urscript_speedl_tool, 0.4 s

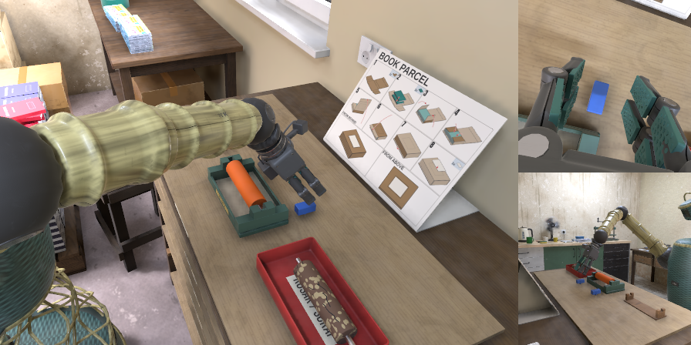R 113 575 719, 53 82 23, 40 0 -92, 54. Camera 675, 1 60 80, 100 -1 0

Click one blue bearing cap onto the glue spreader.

speedl(in_tool([-0.033, 0.000, 0.051, -0.01, 0.00, 0.02]), a=5)
rq_move(164)
